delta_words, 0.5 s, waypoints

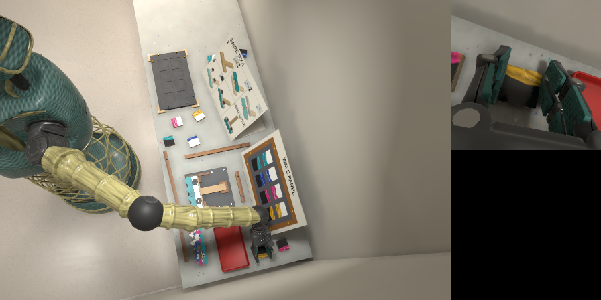R 274 1567 59, 18 76 -63, -96 0 -28, 49. Base. Camera 1601, 7 94 33, 100 -7 0

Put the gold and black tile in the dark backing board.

R left 5 up 29 away 8 ccw 1 close 9 B500500500
